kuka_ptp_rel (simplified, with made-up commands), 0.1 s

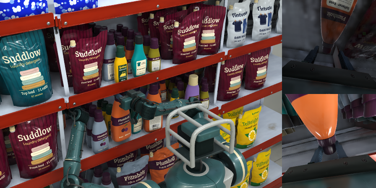R joints 119 3 -70 94 30 -97 74, 487 71 1314, 100 6 0, -6 100 1, 39. L joints 89 39 -50 84 22 -55 43, 696 288 1263, 100 7 5, -7 100 0, 65. Torso joints 284. Base. Camera -830 854 2121, 73 -50 -47, -56 -83 0

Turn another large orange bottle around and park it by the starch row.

R: PTP_REL {A1 0.02, A2 0.01, A3 0.03, A4 0.05, A5 0.00, A6 -0.05, A7 0.00}
R: GRIP(0.9)
L: PTP_REL {A1 0.01, A2 0.02, A3 0.02, A4 0.07, A5 0.00, A6 -0.05, A7 0.01}
